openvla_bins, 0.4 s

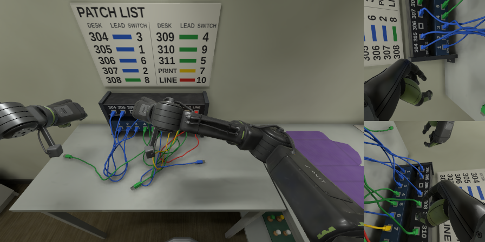R -122 -17 530, 8 7 99, -94 -33 10, 17, tips 15 25 124, 15 70 126, 7 44 71, -10 41 64, -22 39 59. L -410 2 518, -55 24 80, -62 52 -58, 16, tips 15 -25 124, 15 -69 125, 6 -43 74, -10 -40 66, -22 -39 59. Base. Head 0 42. Camera 1352, 0 -75 -66

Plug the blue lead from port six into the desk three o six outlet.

163 145 120 119 173 160 41 128 128 128 128 128 128 127 128 129 128 128 129 128 128 128 128 128 128 128 128 128 41 128 128 128 128 128 128 128 128 128 128 128 128 128 128 128 128 128 128 128 128
